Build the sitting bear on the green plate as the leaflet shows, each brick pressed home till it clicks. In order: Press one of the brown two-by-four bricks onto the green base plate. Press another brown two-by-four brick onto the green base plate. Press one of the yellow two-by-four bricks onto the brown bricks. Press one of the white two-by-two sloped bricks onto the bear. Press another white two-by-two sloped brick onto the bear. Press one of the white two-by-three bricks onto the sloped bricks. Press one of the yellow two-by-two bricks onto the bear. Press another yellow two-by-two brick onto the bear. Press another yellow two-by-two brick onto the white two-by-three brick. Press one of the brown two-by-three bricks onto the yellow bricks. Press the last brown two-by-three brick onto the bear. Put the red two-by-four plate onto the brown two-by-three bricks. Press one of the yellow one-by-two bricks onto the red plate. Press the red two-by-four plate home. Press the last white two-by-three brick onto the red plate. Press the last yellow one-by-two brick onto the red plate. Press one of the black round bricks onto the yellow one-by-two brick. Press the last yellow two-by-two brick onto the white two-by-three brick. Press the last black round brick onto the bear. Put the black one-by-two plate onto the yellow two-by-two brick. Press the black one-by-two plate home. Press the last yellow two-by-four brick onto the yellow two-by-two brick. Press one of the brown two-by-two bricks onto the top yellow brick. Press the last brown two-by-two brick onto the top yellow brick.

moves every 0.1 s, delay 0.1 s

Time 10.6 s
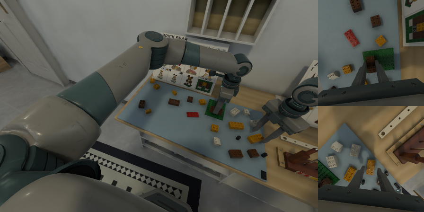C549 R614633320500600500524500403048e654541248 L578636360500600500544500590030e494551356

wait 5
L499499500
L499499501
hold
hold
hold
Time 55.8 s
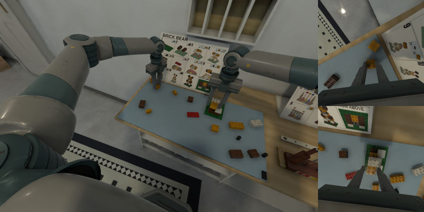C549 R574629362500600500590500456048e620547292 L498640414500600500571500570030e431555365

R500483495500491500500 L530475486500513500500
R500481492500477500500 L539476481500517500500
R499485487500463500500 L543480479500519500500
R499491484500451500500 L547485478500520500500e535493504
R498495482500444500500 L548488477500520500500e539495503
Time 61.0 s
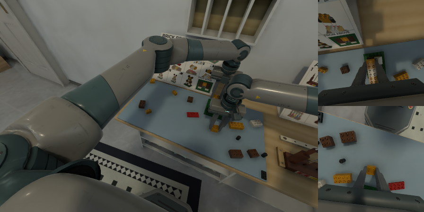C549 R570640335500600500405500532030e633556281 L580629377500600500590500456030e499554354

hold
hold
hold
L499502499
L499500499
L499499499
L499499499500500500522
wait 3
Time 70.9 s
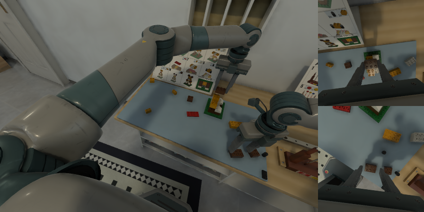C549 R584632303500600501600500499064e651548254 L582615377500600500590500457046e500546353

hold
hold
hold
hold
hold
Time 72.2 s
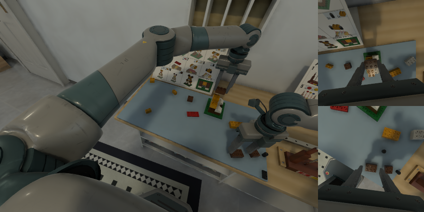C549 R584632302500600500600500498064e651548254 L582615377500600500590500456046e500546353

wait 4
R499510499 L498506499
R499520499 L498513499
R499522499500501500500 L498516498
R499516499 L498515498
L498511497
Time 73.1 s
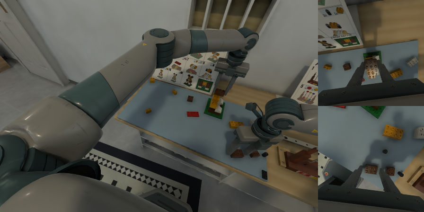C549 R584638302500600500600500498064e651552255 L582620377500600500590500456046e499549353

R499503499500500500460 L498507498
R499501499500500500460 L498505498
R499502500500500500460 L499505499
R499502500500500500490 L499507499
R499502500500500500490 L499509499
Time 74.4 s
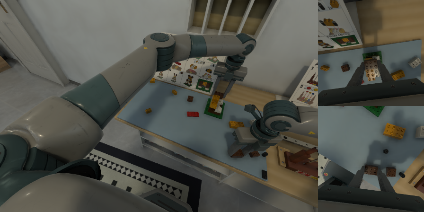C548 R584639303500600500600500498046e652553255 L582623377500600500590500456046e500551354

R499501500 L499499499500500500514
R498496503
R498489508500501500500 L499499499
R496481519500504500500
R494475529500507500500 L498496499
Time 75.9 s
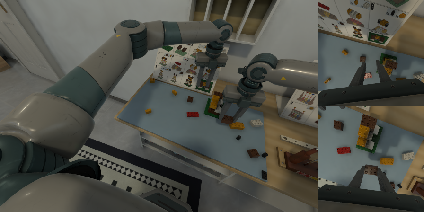C549 R578621339500600500596500471046e634542279 L554616388500600500600500504038e470546364

R492482547500510499500 L432531526500465500500e444516508
R492484545501510499500 L435532525500467500500
R493491539501508499500 L447532520499473500500
R495497530501507500500 L462528514500481500500
R497501518 L479519507500489501500
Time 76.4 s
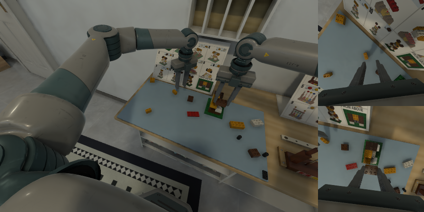C549 R575614358500600499591500459046e624540289 L529628398501600500588499548038e449551366

L491510502
hold
hold
R500499499
hold
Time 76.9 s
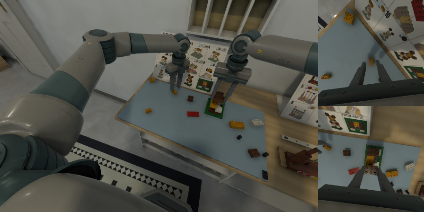C549 R575615361500600500590500456046e622540290 L526632400500600500584500554038e448553366

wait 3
R501499498 L501498498
hold
hold
L501499499
hold
hold
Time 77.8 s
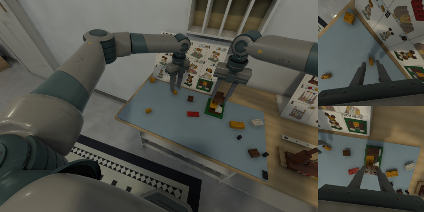C549 R575615361500600500590500456046e622540290 L526632399500600500584500554038e448553366

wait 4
R500506499500499500500
R500513499500498500500
R500516500
R501515501
R501511501
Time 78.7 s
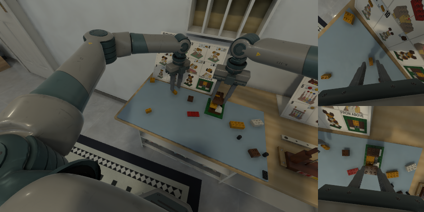C549 R575619361500600500591500457046e622543290 L526632399500600500584500554038e448553366

R500508500
R500505499
R500505499
R500507499
R500510499
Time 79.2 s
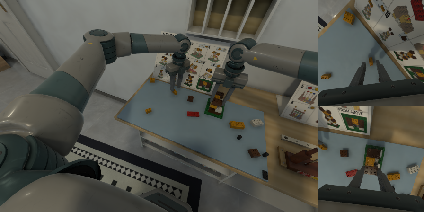C549 R575622362500600500591500458046e622544291 L526632400500600500584500554038e448553366

R500510499
hold
hold
R500504499
R500500498
hold
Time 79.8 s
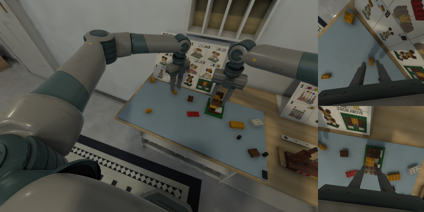C549 R575623362500600500591501458046e622545291 L526632400500600500584500554038e449553367

R500500498500500500514
hold
hold
R500498499
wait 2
R500497499
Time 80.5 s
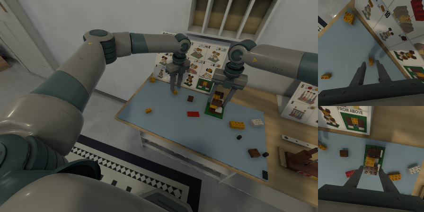C549 R575623362500600500591500458060e622545291 L526632400500600500584500554038e448553366

R500486499
R498475498500503500488
R490468497500512500500
R480470495500524500500
R469479494500537500500
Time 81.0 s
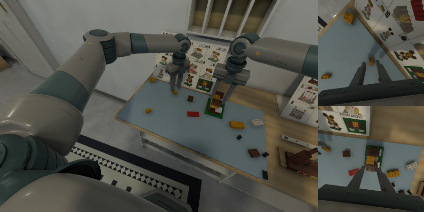C549 R573614361500600500585501448048e621540291 L526632400500600500584500554038e448553366

R461489492500546500500
R457503492500552500500
R456516491499553500500
R458534492499552500500
R460548492500548500500
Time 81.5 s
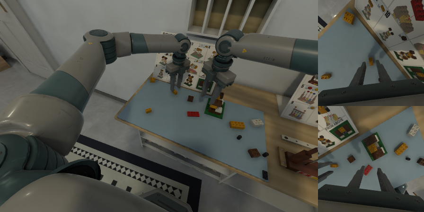C549 R556617359500600500533500405048e613539296 L526632400500600500584500554038e448553366

R469552493500538500500
R479545495500526500500
R489529496500514500500
hold
hold
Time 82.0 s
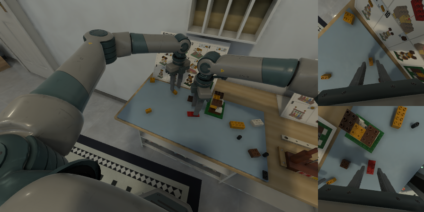C549 R548633357501600500497500400048e608547300 L526632399500600500584500554038e448553366

R499501499501501501500
R500500499
hold
R501499499500500500500
hold
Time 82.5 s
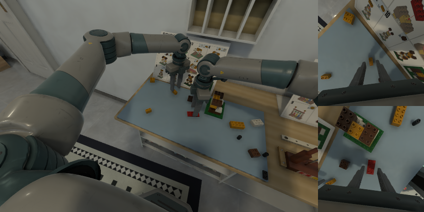C549 R548633357500600500496500400048e608548300 L526632400500600500584500554038e448553366

hold
R500510499
R500519499
R500521499
R500516499
Re498504501
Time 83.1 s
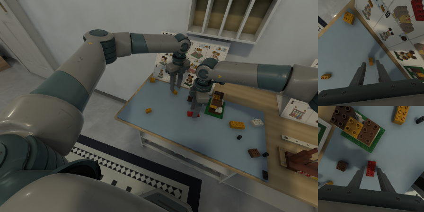C549 R548639357500600500496500400048e608551300 L526632399500600500584500554038e448553366

R500503499500500500460
R500501499500500500460
R501502499500500500463
hold
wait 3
R504490500500497500500
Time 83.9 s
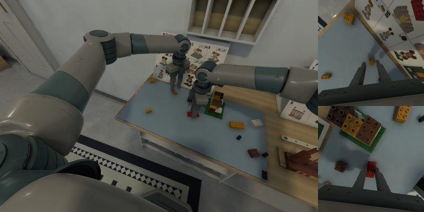C549 R548641357500600500496500400031e607552301 L526632400500600500584500554038e449553366

R507477501500493500500
R514458505500485500500
R520445507500477500500
R526442510500470500500
R531448512500465500500
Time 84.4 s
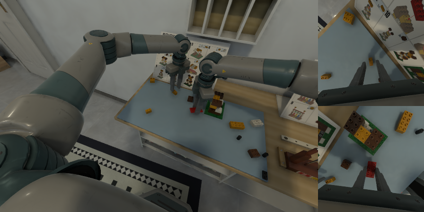C549 R552628359500600500514500401031e611543298 L526632399500600500584500554038e448553366

R536462514500459500500
R540477516500454500500
R543488517500451500500
R543495517501451500500
R538501515501457500500
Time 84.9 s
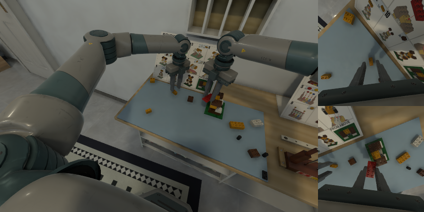C549 R567616366500600499568500427031e615541295 L526632400500600500584500554038e448553366

R530504512501465500500
R519504507500478500500
hold
hold
hold
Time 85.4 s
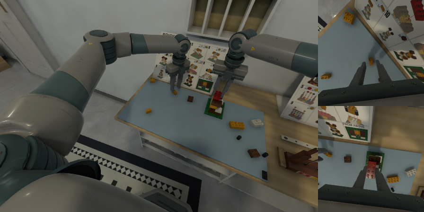C549 R577617370500600500590500457031e617543294 L526632399500600500584500554038e448553366

hold
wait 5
R500501498 L500510499
R499503498 L500519499
R500504498 L499521499
R500504498 L499516499
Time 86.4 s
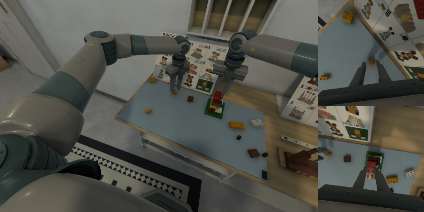C549 R577618369500600500590500457031e617543294 L526636400500600500584500554038e449556366

R500504498
R500505498 L500503499500500500462
R500509499 L500501499
R500513498 L501501499
R500514498500500500500 L500502499
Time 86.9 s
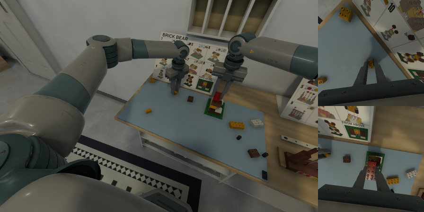C549 R577619370500600500590500457031e617544295 L526639400500600500584500554015e449557366

hold
hold
hold
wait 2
R500505498
R500501498
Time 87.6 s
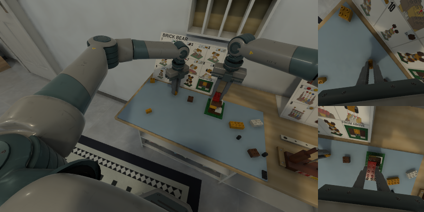C549 R577620370500600501590501457031e617545295 L526640400500600500584500554014e450558367

R500500498
R500499498499500500513
hold
hold
hold
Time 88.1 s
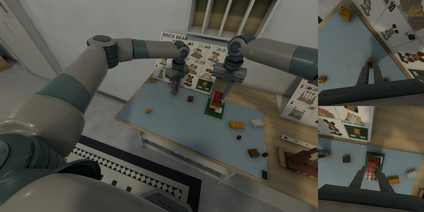C549 R577620369500600500590500457044e617545295 L526639400499600499584501554014e449557366

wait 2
R500498499
R500493499
R500488499
R500488500
R500492500500500500469
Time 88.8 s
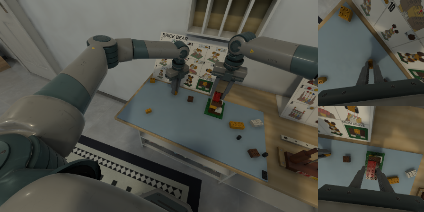C549 R577618369500600500590500457044e617543294 L526639400500600500584501554014e449557366

R500497499
R500500499
R500501499
R500503499
R500508499
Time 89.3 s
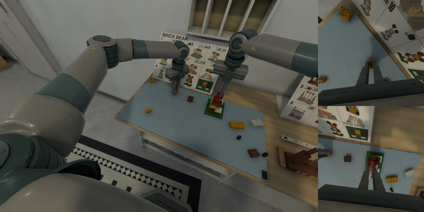C549 R577617369500600500590500457013e617543295 L526639400500600500584501554014e449557366

R500513499
R500511499
R500511499
R500511499500500500500
hold
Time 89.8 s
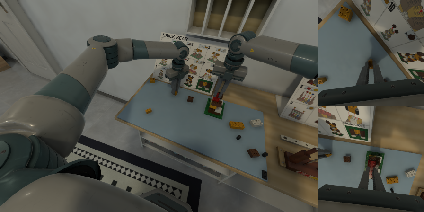C549 R577618370500600500590500457013e617544295 L526640400500600500584500554014e449558367

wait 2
R501499499 L505493496500498500500
R503489497500499500540 L511485491500496500500
R515479491500495500540 L525475482500492500500
R529473482500491500540 L536468473500488500500
R544478472500486500540 L545465465500486500500e535482499
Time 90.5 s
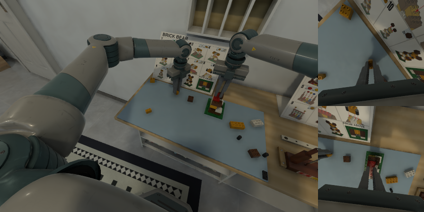C549 R579615368500600500592500460013e620541291 L530635396500600500581500558014e453554365

R555490466500482501540 L550467462500484500500e541482497
R560505464500480501518 L551469462500483500500e544481495
R561517464500480501500e542511459 L552471462500483500500
R559526464500480500500 L551471462500483500500
R558530465500481500500 L551471462500483500500
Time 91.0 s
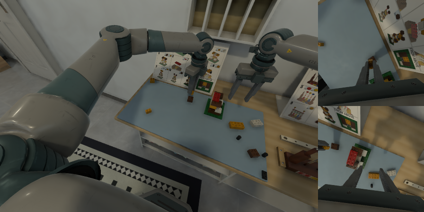C549 R601614355499600500599501484063e637542275 L550623382500600500566500575014e469547364

R557534465500481499500 L551473461500483500500
R554537467499482500500 L550478461500483500500
R543534474500486500500 L544487467500485500500
R530530481500490500500 L534495474500488499500
R516519489 L521499484500493499500e523499491
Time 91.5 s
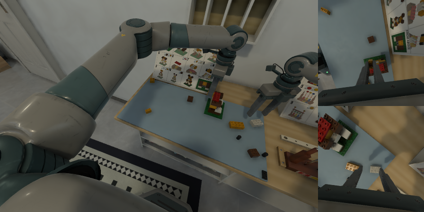C549 R622628343499600500600501508063e648550261 L570614367499600500547500588014e486543359

Re502506498
R501503498
hold
L499500499
hold
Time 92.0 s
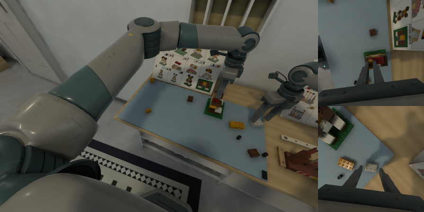C549 R625632341499600500599501512063e649551260 L574614365500600500543500590014e489542358

L499500499
hold
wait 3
R498498501 L497499500
hold
hold
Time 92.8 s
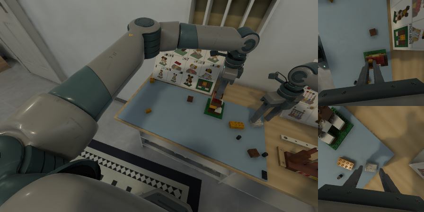C549 R625632341499600500599501512063e648551260 L574614364500600500543500590014e488542358

L498499500
hold
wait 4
R498510499 L499501499500499500500
R498520499 L499503499
R498522499 L499504499
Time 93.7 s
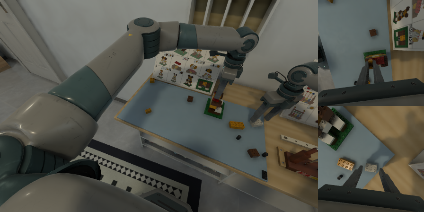C549 R625634341499600500599501512063e648553260 L574614365500600500543500590014e489542358

R499516499 L499505500
L499505500
R499503499500500500460 L499505499
R499501499500500500460 L499506499
R499502500500500500460 L499508499
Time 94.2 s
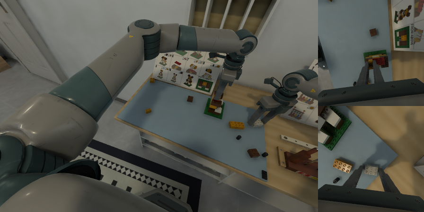C549 R625639341499600500599501512047e648555261 L574616365500600500542500591014e489544358

R499502500500500500490
R499501500500500500490 L499506499
R499501500500500500490
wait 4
L499503499
L498500499
hold
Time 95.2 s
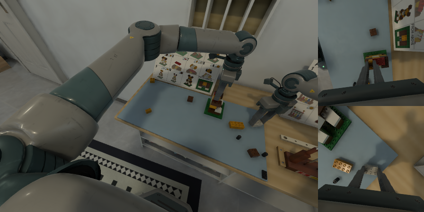C549 R625639341499600500599501512046e648555261 L574617365500600500542500591014e489544358

L499500499500500500522
hold
hold
hold
R499500500
R497495501
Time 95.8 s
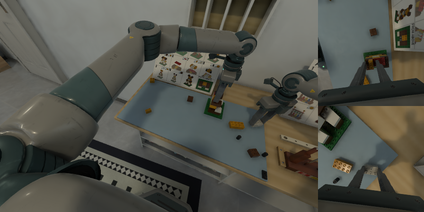C549 R625639341499600500599501512046e648555261 L574617365500600500542500591036e489544358

R494489503500502500500 L498497500
R486481508500504500500 L495489500500498500500
R478476512500507499500 L489480499500493500512
R471474516500509499500 L474479499500480500500
R468474518500511499500 L456484499500466500500
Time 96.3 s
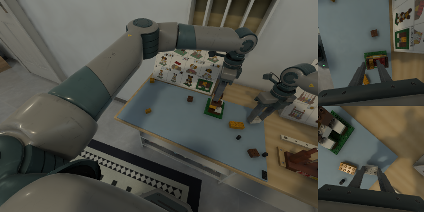C549 R619633345500600500600500505046e645552265 L571613365500600500535500594048e485541359

R466474519500511500500e481486526 L441497499500454500500e444495516
R466474519500511500500 L432507499500447500500e436497515
R466474519500511500500 L428514498499443500500
R467475518500511500500 L427517498499441500500
R466474519500511500500 L426518498499441500500
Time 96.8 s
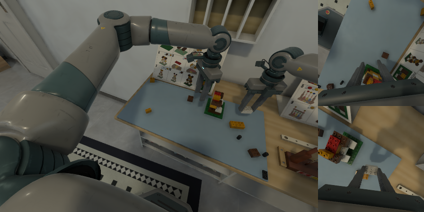C549 R606622353500600500599500489046e639546274 L545614365501600501465500594048e460539365

R466475519500511500500 L426520497499441500500
R467474519500511500500 L426520497499441501500e431507499
R466475519500511500500 L426520497499441501500
R467476518500511500500 L426519497499441501500
R467477519501511500500 L426519497499441500500
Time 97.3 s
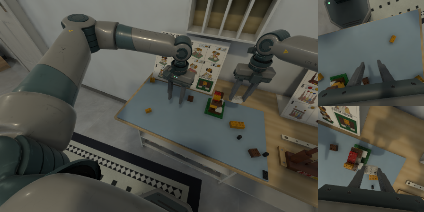C549 R593612361500600499597500474046e629540284 L516622364500600500407500537048e431542365

R466481520501512500500 L427519497500441500500
R465487519501512500500 L429519497500443500500e434511480
R470495516500510500500e472497522 L439518498500450501500e446509481
R477500513500508500500 L452515498499461501500
R486502508 L471509498499475501500
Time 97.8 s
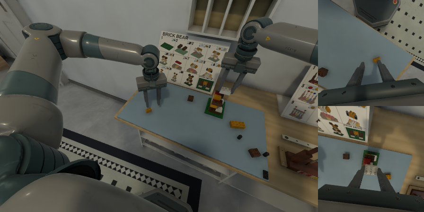C549 R581608368500600500591500460046e619538292 L490630364501600500407501464048e406547357

hold
hold
hold
hold
hold
L500499499
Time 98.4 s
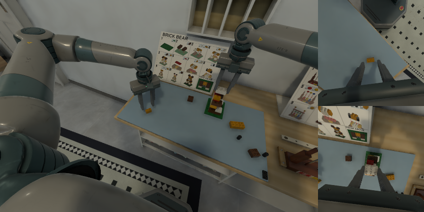C549 R579609370500600500591500458046e618538293 L486632364500600500411500454048e403548356

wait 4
R502499497 L501499498
L502499498
hold
hold
hold
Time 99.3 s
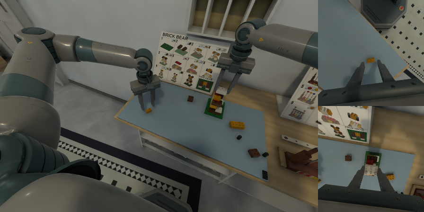C549 R579609369500600500591500458046e618538293 L486632364500600500411500454048e403548356

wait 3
R500506499 L500510498
R500513498500501500500 L500519498
R500517498 L500521498
R499515497 L500515499
R500511497 L501507499
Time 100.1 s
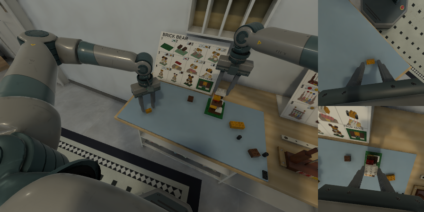C549 R579613369500600500590500457046e618541293 L486637363500600500411499454048e404551356

R500507497 L501503499501500500460
R500506498 L501502499501500500460
R500506499 L500502499500500500469
R500507499
R500510498
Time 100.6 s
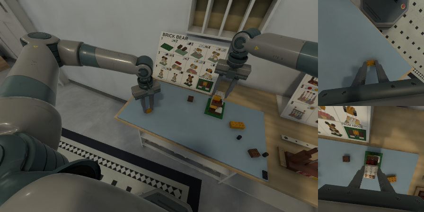C549 R579616369500600500590500457046e618542294 L486639364500600500411500454030e404552357

R500510498
hold
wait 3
R500504498
R500500498
hold
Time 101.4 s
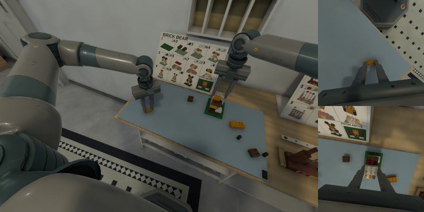C549 R579617369500600500590500457046e619543294 L486639364500600500411500454030e404552357

R500500498500500500514 L501500499
L507493500501502500500
L517485501501505500500
R501498499 L535475504500510500500
R501496499 L551469506500514500500e550483518
